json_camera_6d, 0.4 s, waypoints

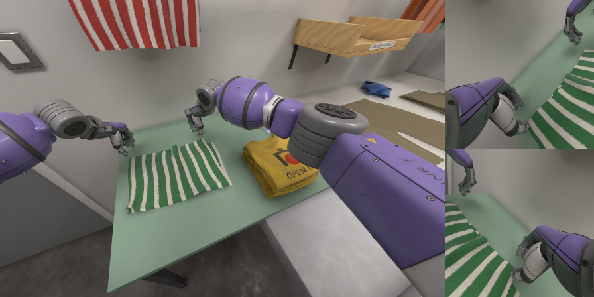R -104 -70 609, 0 71 70, -60 -56 57, 29, tips 15 25 124, 21 69 125, 4 69 125, -12 69 122. L -350 -3 546, 0 71 71, 8 71 -70, 32, tips 15 -23 124, 21 -70 125, 4 -69 125, -13 -70 122. Base. Head 0 45. Camera 1247, 0 -71 -71
{"right": {"position": [-0.104, -0.070, 0.609], "rotation": [-0.798, 0.422, -0.429, -0.602, -0.561, 0.568], "gripper": 0.029, "thumb": [0.015, 0.025, 0.124], "index": [0.021, 0.069, 0.125], "middle": [0.004, 0.069, 0.125], "ring": [-0.012, 0.069, 0.122]}, "left": {"position": [-0.350, -0.003, 0.546], "rotation": [0.997, -0.053, 0.055, 0.076, 0.706, -0.704], "gripper": 0.032, "thumb": [0.015, -0.023, 0.124], "index": [0.021, -0.070, 0.125], "middle": [0.004, -0.069, 0.125], "ring": [-0.013, -0.070, 0.122]}, "base": [0.000, 0.000, 0.000], "head": [-0.001, 0.784]}

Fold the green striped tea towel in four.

{"right": {"position": [-0.097, -0.079, 0.623], "rotation": [-0.837, 0.383, -0.391, -0.547, -0.589, 0.594], "gripper": 0.029, "thumb": [0.015, 0.025, 0.124], "index": [0.021, 0.069, 0.125], "middle": [0.004, 0.069, 0.125], "ring": [-0.012, 0.069, 0.122]}, "left": {"position": [-0.350, -0.003, 0.548], "rotation": [0.990, -0.101, 0.103, 0.144, 0.701, -0.699], "gripper": 0.032, "thumb": [0.015, -0.023, 0.124], "index": [0.021, -0.071, 0.125], "middle": [0.004, -0.069, 0.125], "ring": [-0.013, -0.070, 0.122]}, "base": [0.000, 0.000, 0.000], "head": [-0.002, 0.783]}
